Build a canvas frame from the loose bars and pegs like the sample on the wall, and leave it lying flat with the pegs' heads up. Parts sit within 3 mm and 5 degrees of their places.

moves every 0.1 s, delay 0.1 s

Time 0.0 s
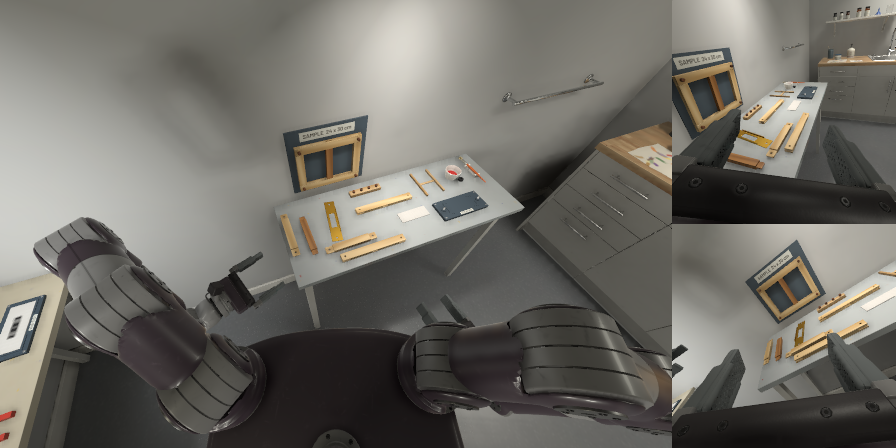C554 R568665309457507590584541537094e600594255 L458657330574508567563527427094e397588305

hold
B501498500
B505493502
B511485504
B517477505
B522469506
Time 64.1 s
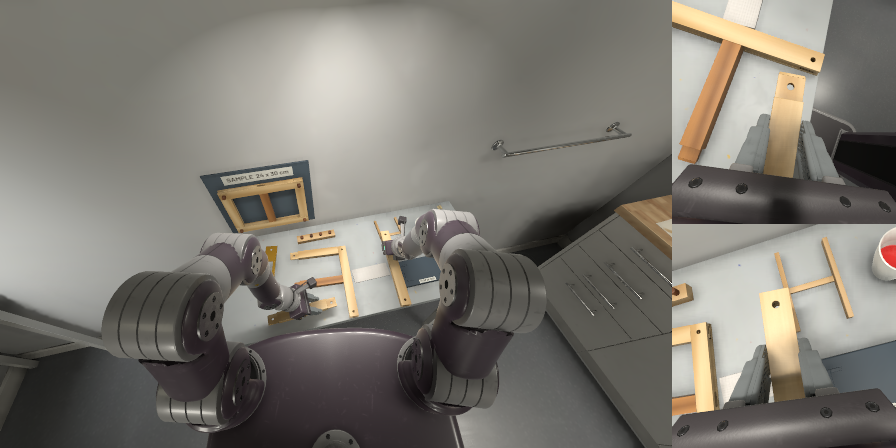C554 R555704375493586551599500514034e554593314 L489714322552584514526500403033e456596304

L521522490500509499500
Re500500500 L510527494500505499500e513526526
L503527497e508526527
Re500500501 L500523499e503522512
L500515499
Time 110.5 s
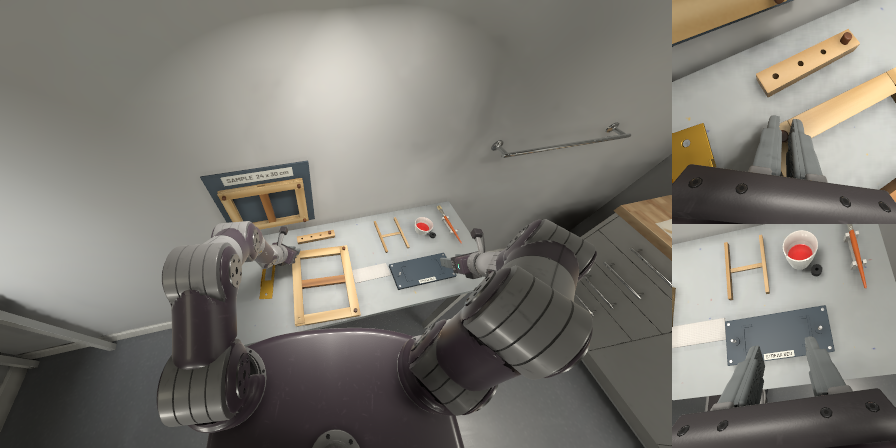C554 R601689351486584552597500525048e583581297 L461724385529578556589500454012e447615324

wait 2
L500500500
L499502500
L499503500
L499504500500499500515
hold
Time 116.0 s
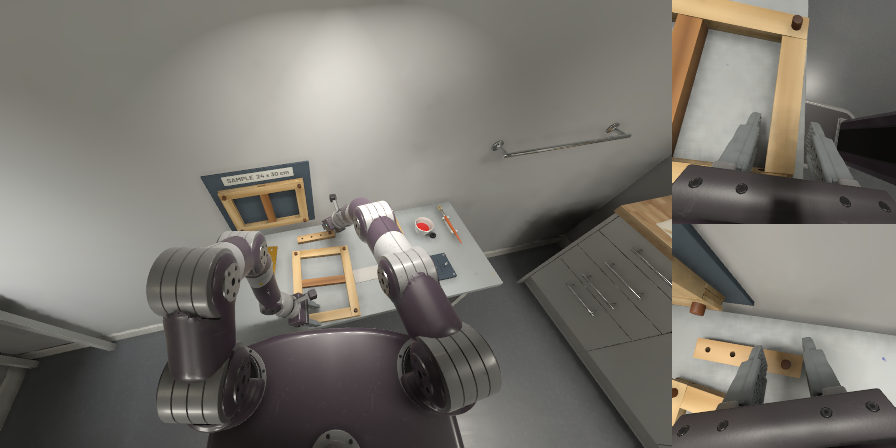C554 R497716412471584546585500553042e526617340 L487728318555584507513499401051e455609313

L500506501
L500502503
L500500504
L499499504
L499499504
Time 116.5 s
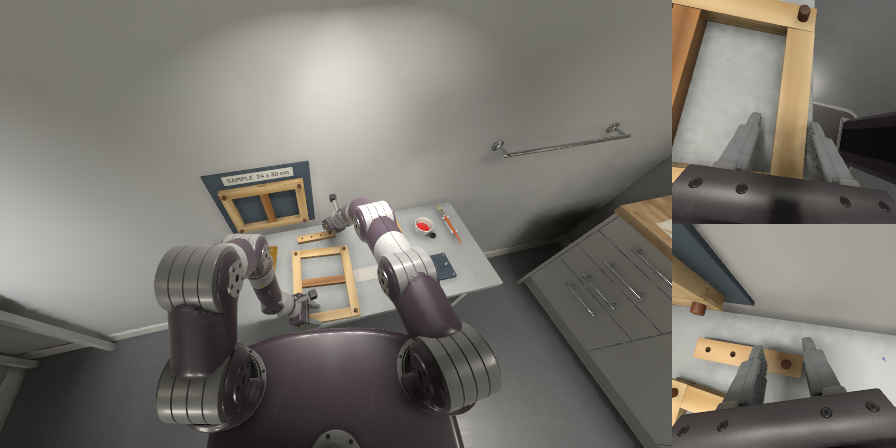C554 R497716412471584546585500553042e526617340 L486730320554584507513500401051e455613314

L500499504
hold
R501500498500500500486 L500498499
R501505495 L500495497
R501512493 L501489496
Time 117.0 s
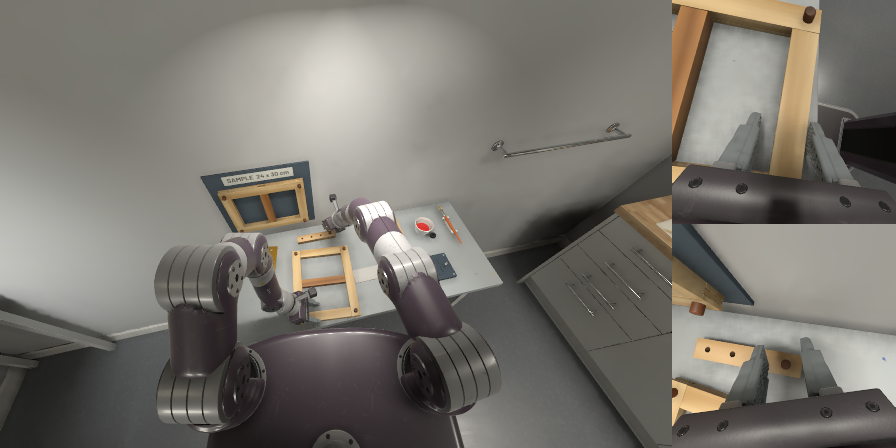C554 R497717412471584546585500553028e526617340 L486730321554584507513500401051e455612315

R501519493 L501478496
R502522494501499500500 L501469497
R501517496 L501468498
R501509498 L501473498
R500503499 L501484498
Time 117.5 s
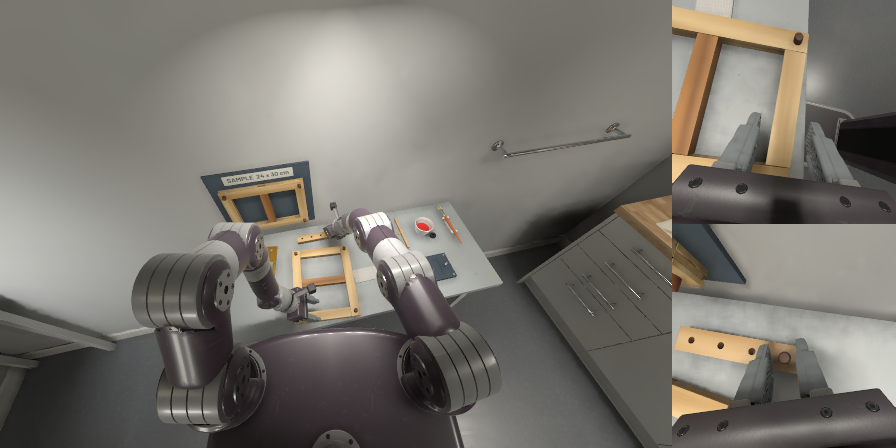C554 R497726410471584546584500554028e526626338 L486717320554584507513500401051e455601313

hold
hold
R501499499500500500472 L500499500
hold
R501499498
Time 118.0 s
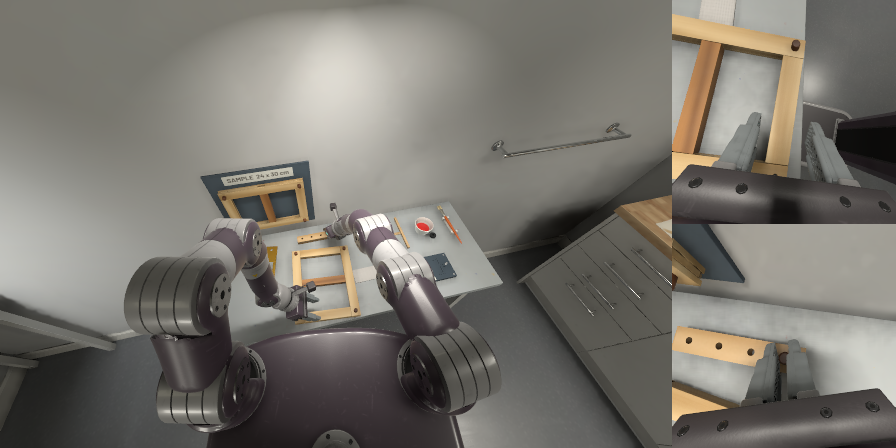C554 R497727410471584546584500554013e526627338 L486715320554584507513500401051e455597313

hold
hold
hold
R501496498 L495497500500498500500
R501493498 L488494502500495500500
R501487499 L477490505500490500500
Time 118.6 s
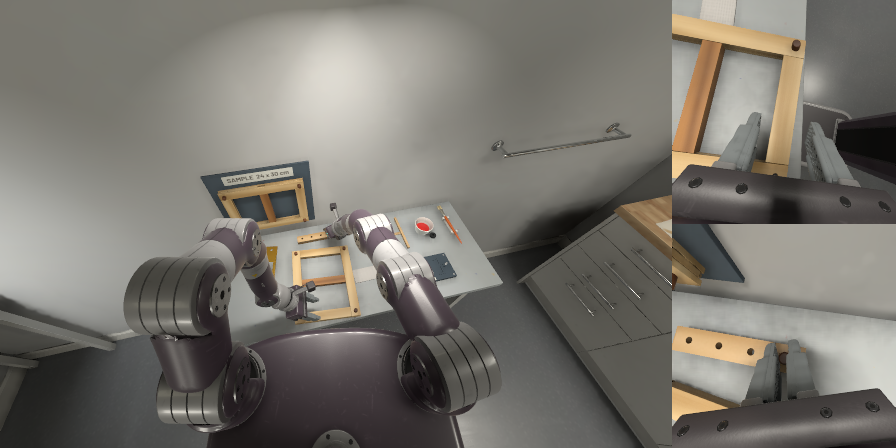C554 R497726410471584546584500554013e526627338 L486714320554584507514500401051e454597313

R501483498 L467487507500486500500
R500475495 L459485509500483500500
R499471490500498500500 L454485510500481501500
R496472480500493500500 L452485511500480501500
R494477468500489500500 L451485511500480501500
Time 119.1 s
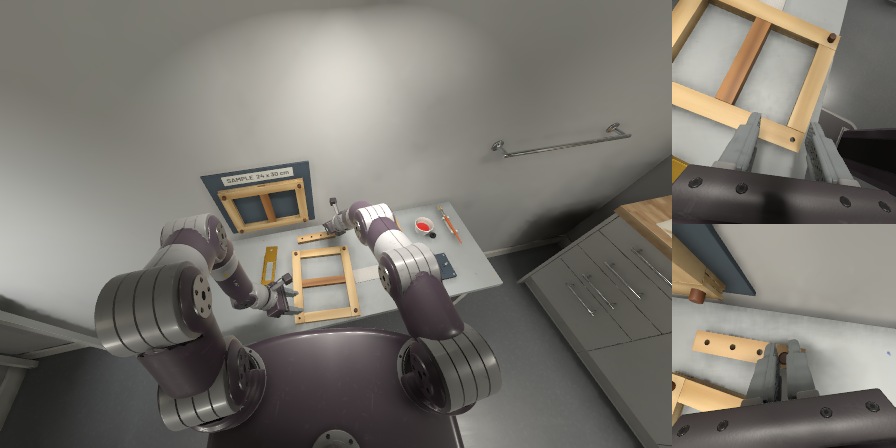C554 R497717409470584546584500554013e526616338 L467708325551584521539500408051e439590309

R491486455500485500500 L451485512500480501500
R490494446499482500500 L450484512500480501500
R489499442499480500500 L450484511500480501500
R488499442499479500500 L451485511500480501500
R488500442500479500500 L454486510500481500500
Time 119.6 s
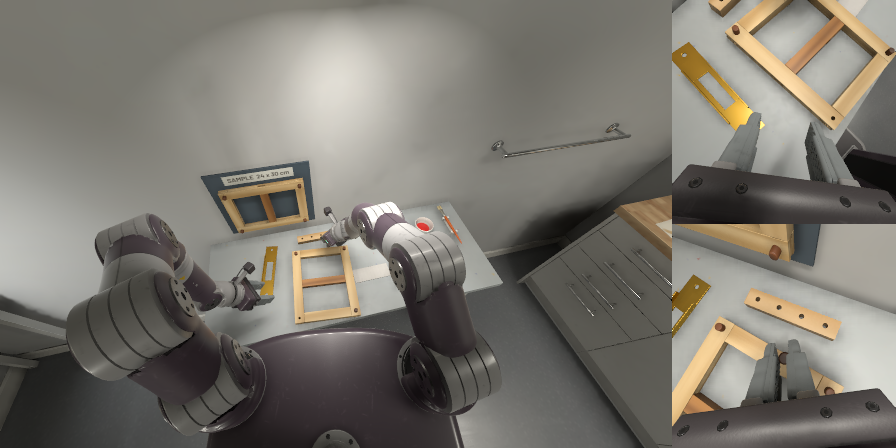C554 R492710387460584537567499575013e527606328 L441700331540584538569500427051e423583302

R488500441500479500500 L458487509500483500500
R489500441499479500500 L469490507500488501500
R489500441499479500500 L480493504499492501500
R489500441499479501500 L491497502
R489500441499479501500 L498498501500498501500
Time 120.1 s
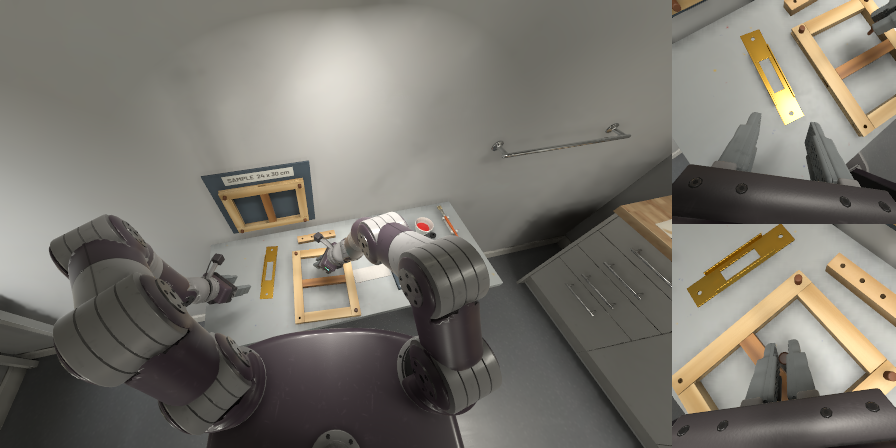C554 R486710358450584520536499593013e527601317 L422695335529584546585499447051e416578298

R490500440499479500500
R490501441499479500500
R490503444499480501500
R491507450500483501500
R494513462500487500500
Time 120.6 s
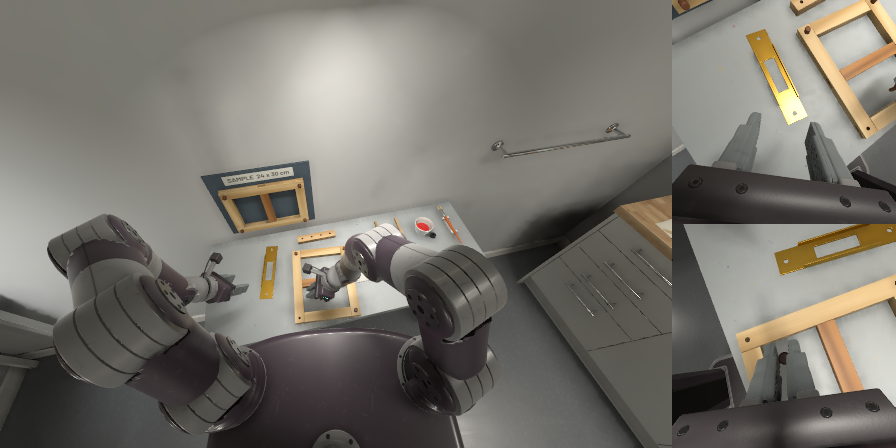C554 R480711329446584501501499600013e523598307 L421694336528584546586500448051e416578298

R497518474499491500500
R500518486499495500500
R501514495
R501508499
R501502499
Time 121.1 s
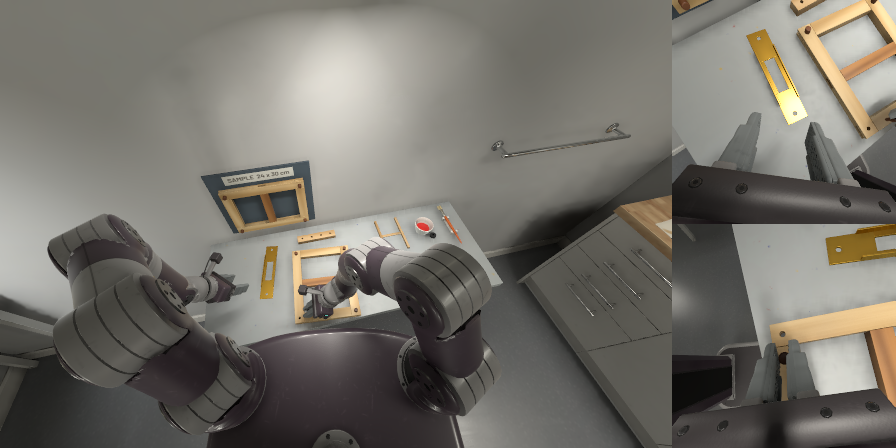C554 R478719318446584492486500599013e521605305 L422694336528584546586500448051e416578298

L501499498
hold
hold
hold
R494500498
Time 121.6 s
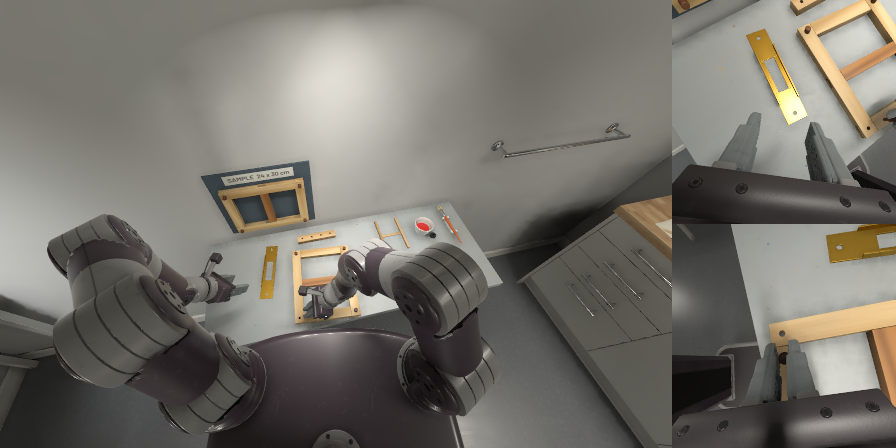C554 R478720318446584493487500599013e520606305 L421694336528584546586500448051e416578298

R487501497e489502501
R482502495e485503500
R482503494
R487504496
R495504498500500501500
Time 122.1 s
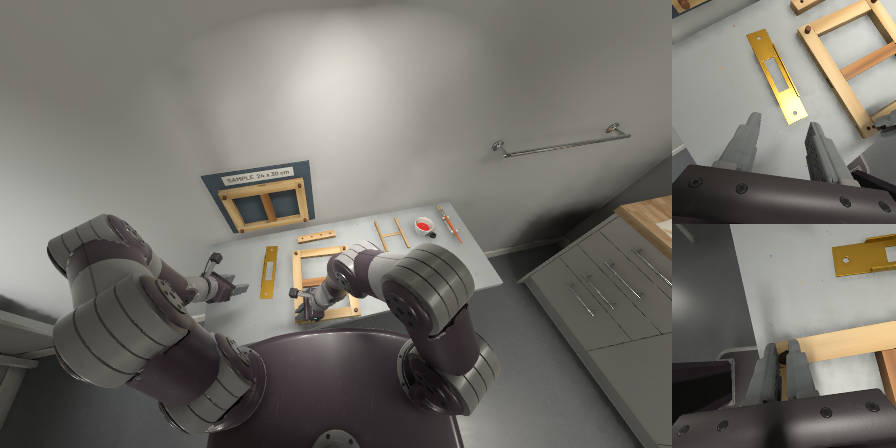C554 R470721316447584493487500599013e515607304 L422694336528584546586500448051e416578298

R500504499
R501503499
R501502499
hold
hold
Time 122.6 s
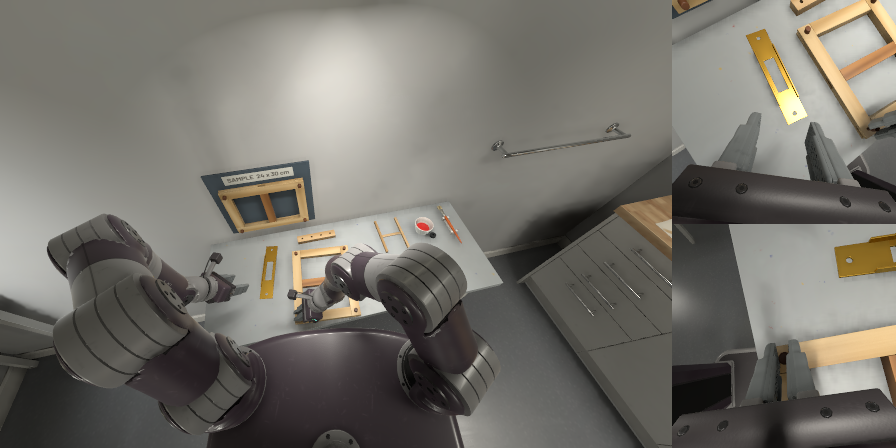C554 R469723316446584493487500599013e514609304 L422694336528584546586500448051e416578298

hold
R501500499
R501502499
R501503499
R501502500
R501501499
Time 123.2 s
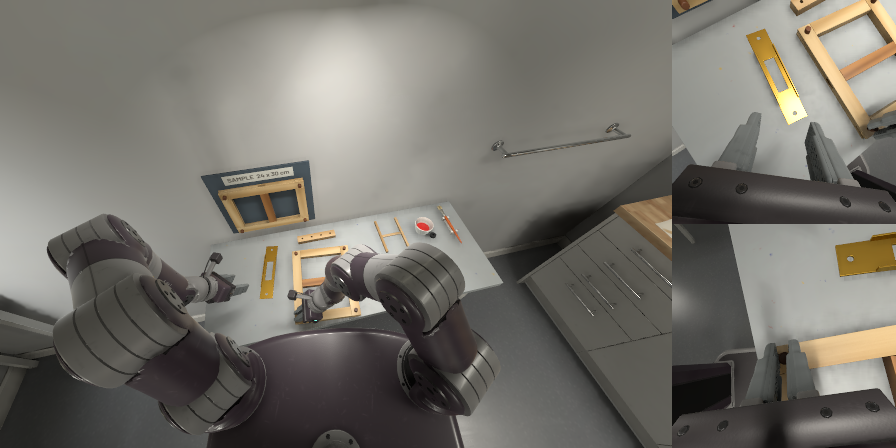C554 R469724316446584493487500599013e514610304 L422694336528584546586500448051e416578298

hold
hold
hold
R501500498
R501502497
R502504497
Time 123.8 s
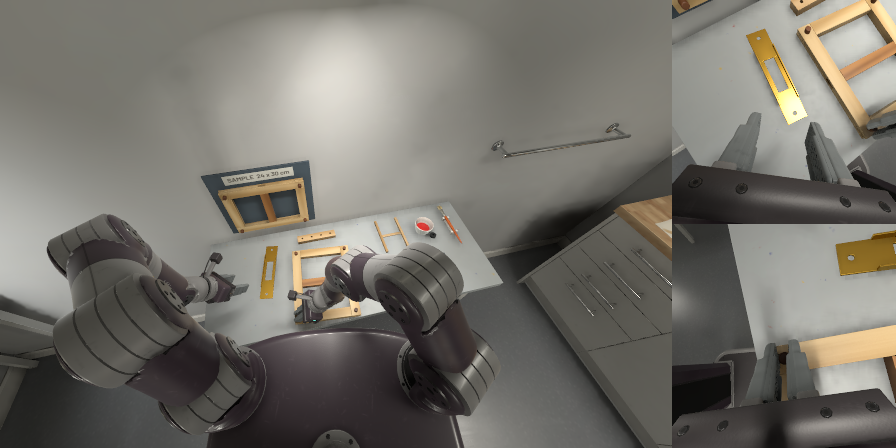C554 R469725316446584493487500599013e514611304 L422694336528584546586500448051e416578298

R502504498500500500515
R501502499
hold
hold
hold
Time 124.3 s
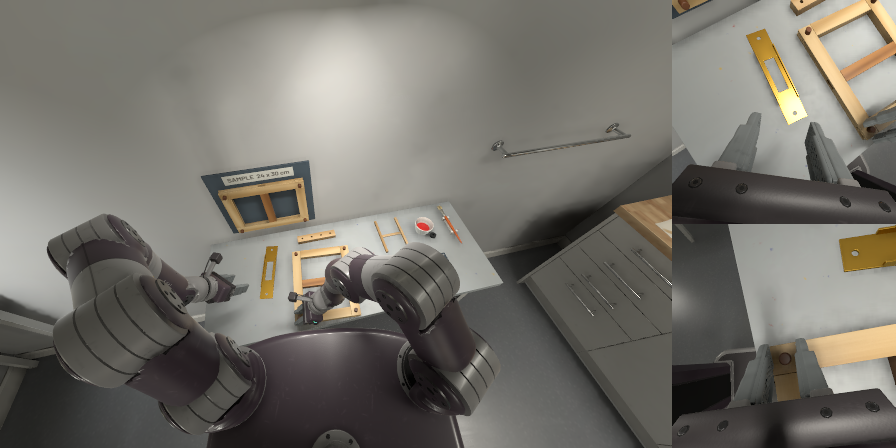C554 R469726315446584492487500599028e514612304 L422694336528584546586500448051e416578298

hold
R501495499
R501490499
R501481499
R501472499500500500511
R500462499
R500456499500500500517
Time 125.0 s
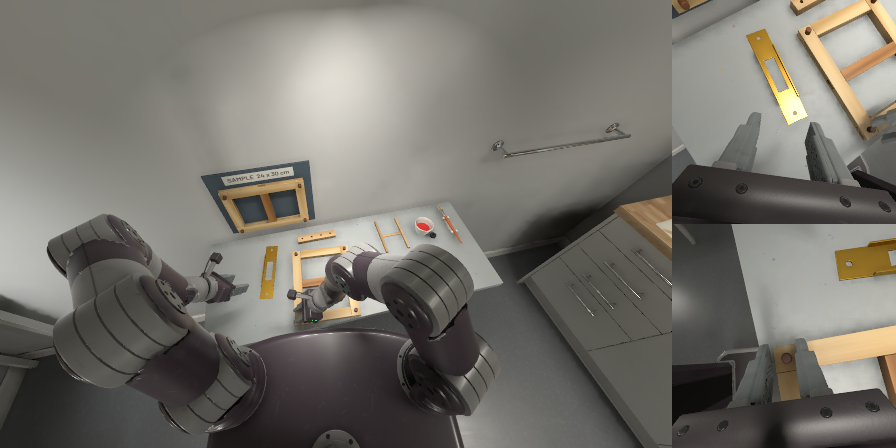C554 R469719315446584493487500599035e515605303 L422694336528584546586500448051e416578298

R500456499
R500461499500500500505
R500471499
R501481499
R501491499
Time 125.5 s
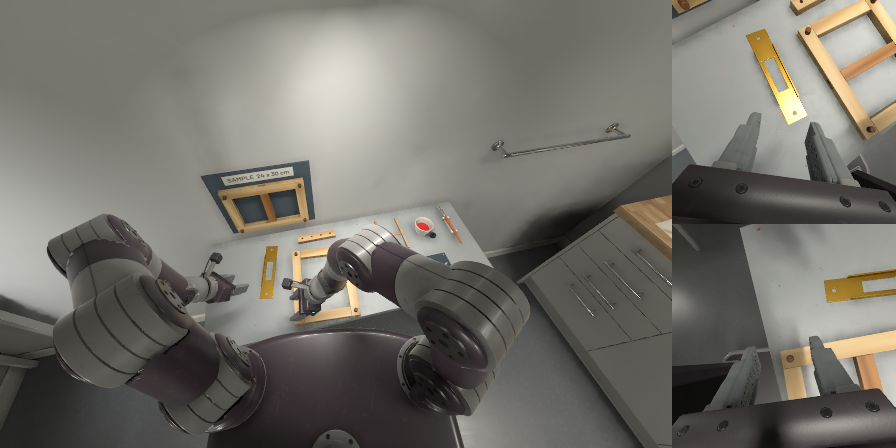C554 R469699315446584494487499599057e517587300 L422694336528584546586500448051e416578298

R501496500
hold
hold
hold
hold
hold
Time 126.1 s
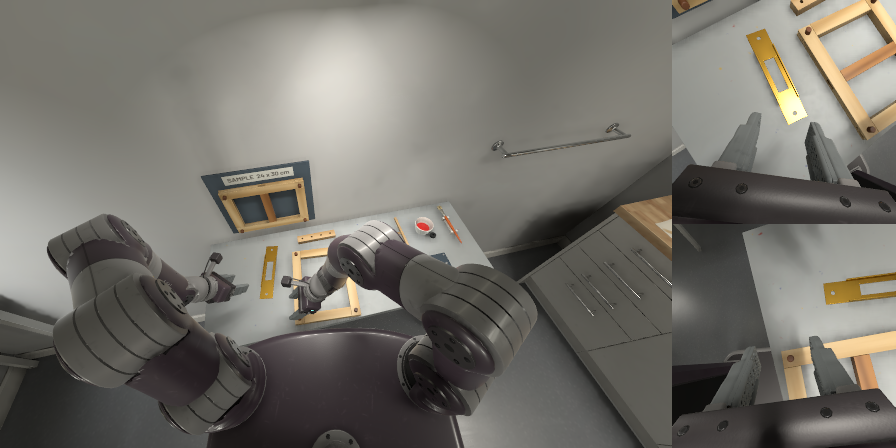C554 R469697315446584493487500599057e517585299 L422694336528584546586500448051e416578298

R501500500
hold
hold
hold
hold
hold
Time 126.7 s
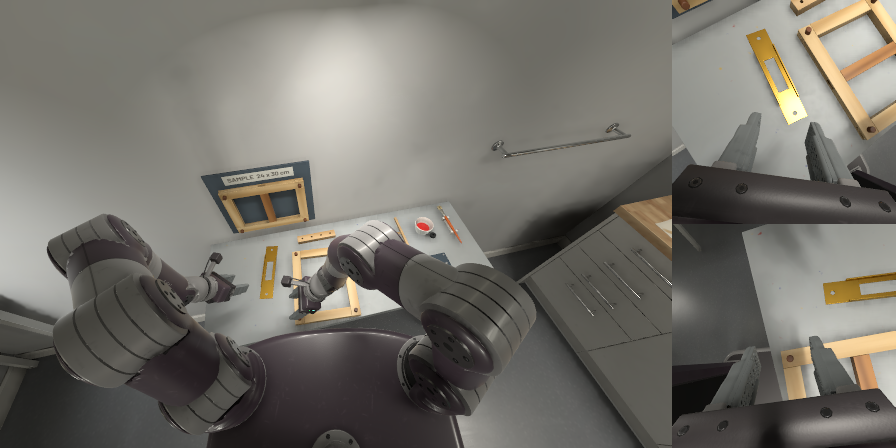C554 R469697315446584493487500599057e517585300 L422694336528584546586500448051e416578298

hold
hold
hold
hold
hold
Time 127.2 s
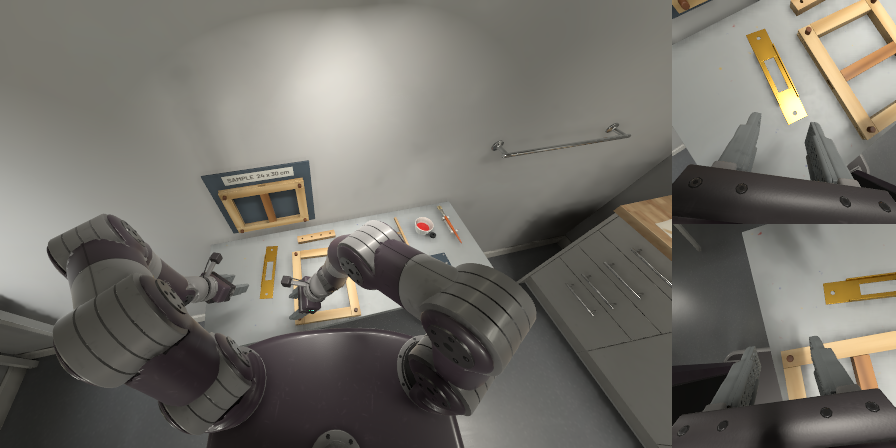C554 R469697315446584493487500599057e517585300 L422694336528584546586500448051e416578298

done
